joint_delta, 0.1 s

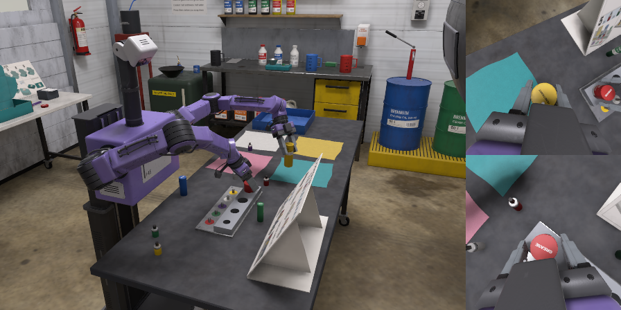R joints 117 -17 63 87 -75 -46 71, 416 240 63, 33 38 -87, 75 -66 0, 68. L joints 135 86 50 99 -49 -78 -8, 534 423 157, 42 -34 -84, -63 -78 0, 42. Torso joints 672. Base. Camera 893 -1098 817, -35 85 -40, 93 37 -2

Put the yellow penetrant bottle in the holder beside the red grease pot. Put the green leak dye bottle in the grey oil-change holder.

R538537530533547471482500 L511514505534487488534490 B500500500
